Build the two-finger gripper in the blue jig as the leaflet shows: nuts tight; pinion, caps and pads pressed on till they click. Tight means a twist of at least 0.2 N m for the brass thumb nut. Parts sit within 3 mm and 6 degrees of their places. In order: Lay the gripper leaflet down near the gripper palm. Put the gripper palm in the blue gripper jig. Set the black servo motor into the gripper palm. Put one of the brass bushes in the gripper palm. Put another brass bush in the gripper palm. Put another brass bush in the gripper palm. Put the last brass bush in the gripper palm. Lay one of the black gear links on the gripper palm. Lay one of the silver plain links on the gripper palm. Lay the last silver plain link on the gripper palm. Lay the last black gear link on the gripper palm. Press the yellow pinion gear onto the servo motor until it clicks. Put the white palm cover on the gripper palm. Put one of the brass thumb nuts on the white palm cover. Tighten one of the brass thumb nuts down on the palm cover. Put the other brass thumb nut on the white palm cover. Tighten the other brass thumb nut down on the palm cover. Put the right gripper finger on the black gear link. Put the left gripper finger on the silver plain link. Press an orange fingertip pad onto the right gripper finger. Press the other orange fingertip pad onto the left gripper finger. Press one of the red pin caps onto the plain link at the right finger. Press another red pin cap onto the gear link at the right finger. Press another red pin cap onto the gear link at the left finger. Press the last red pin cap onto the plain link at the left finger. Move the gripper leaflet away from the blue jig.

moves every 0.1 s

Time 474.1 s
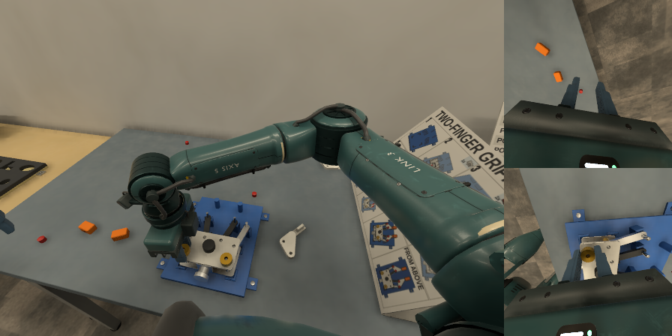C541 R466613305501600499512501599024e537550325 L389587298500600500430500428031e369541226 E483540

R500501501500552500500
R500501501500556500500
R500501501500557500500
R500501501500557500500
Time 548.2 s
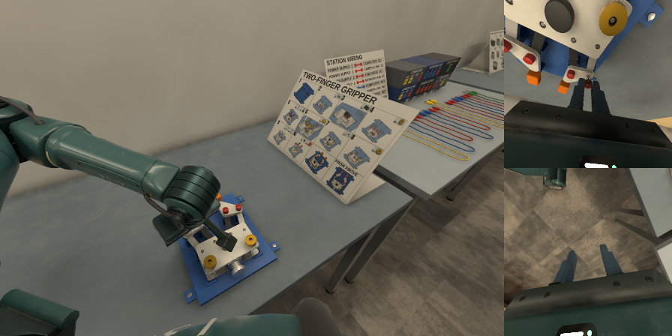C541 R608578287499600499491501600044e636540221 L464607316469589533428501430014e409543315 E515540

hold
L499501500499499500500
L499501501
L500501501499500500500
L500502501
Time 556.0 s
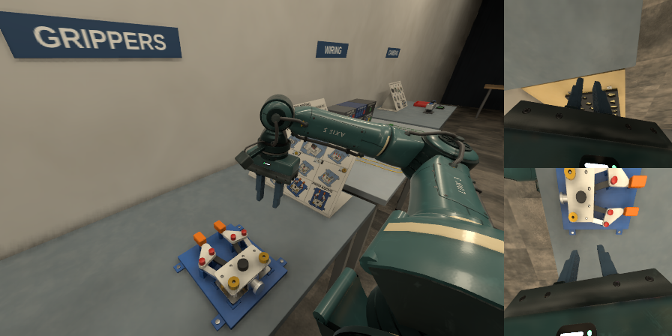C529 R514584352493600501419494559034e587547332 L399597238467594493522500403019e382538176 E456528

R545501523502530514500 L457469479505500479500
R546500524501531515500 L459471480505500479500
R547500525499531516500e533514456 L468477484504500483500
R548501525497531517500e526515459 L479484490502501489500
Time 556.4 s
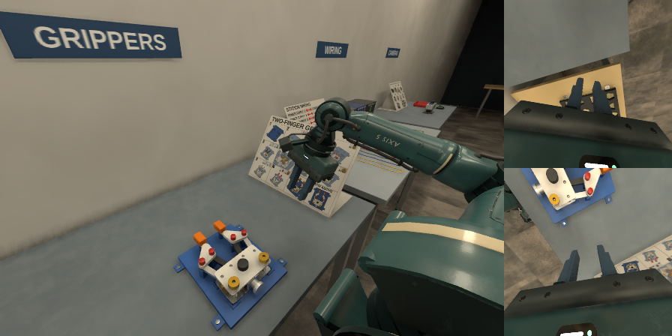C529 R533584362474596510456479587034e604552314 L383586230496600500523501403019e388542156 E456528

R548501525496530517500e519514465 L489492495
R548500525495530518500e515512468 L496498498500500499500
R546499524493529519500e510512475
R546499524492528519500
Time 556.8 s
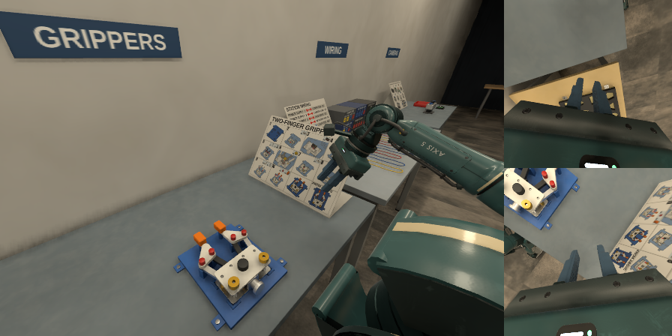C529 R553584373455587518504482598034e611558300 L380583228500600500523500403019e389542155 E456528

R548500524490527519500
R548499524489526520500
R547499524488525521500e499505501
R546500525487525521500e496506509
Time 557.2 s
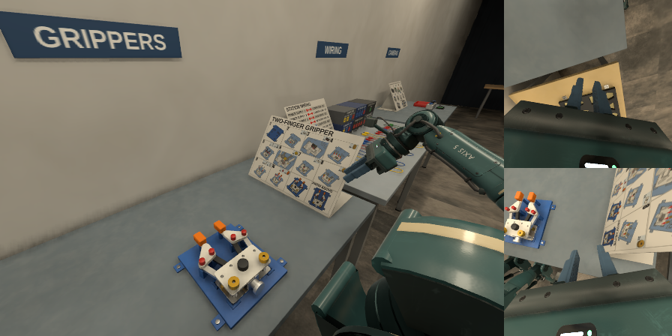C529 R573583383439575525544506590034e612560297 L380583228500600500523500403019e389542155 E456528

R544503527485524522500
R539506530484522523500
R522514530485518520500
R504520529488513515500
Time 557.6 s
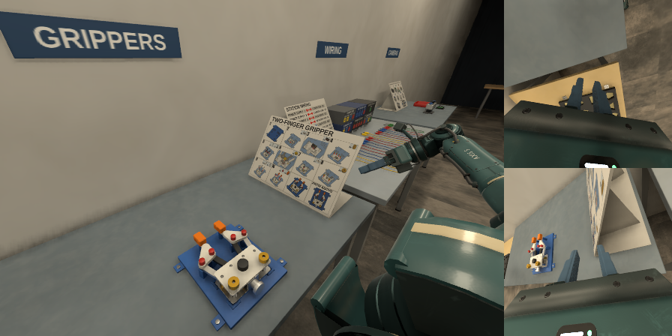C529 R589586395426559531561542567034e607560307 L380584228500600500523500403019e389542155 E456528

R492519522493508508500
R488513513498504503500
R492507505 L500500500
R497503502
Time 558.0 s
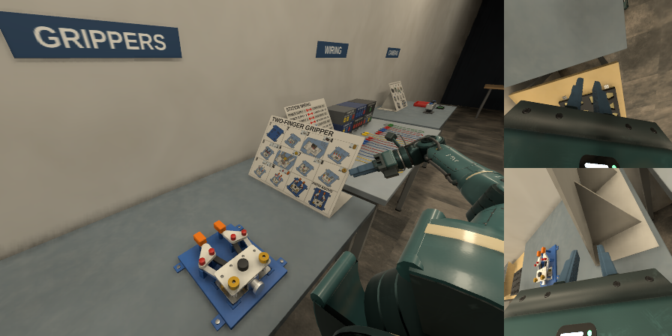C529 R586592402423555533562551559034e604559313 L380584228500600500523500403019e389542155 E456528

hold
hold
R493504503
R486509506
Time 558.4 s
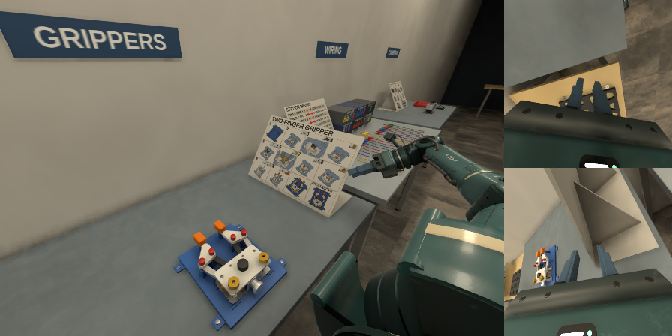C529 R584593403424555534563551559034e604559313 L380584228500600500523500403019e389542155 E456528

R480513509
R479515510e495503507
R481514508500499500500e494504507
R485510507e495500506
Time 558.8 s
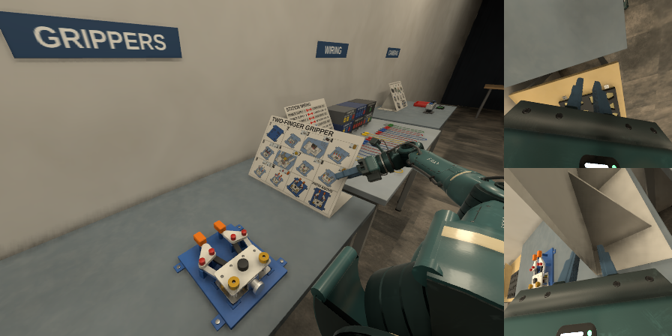C529 R576599406423555533562551559034e602560316 L380584228500600500523500403019e389542155 E456528

R492506504
hold
hold
R500499500500500500466
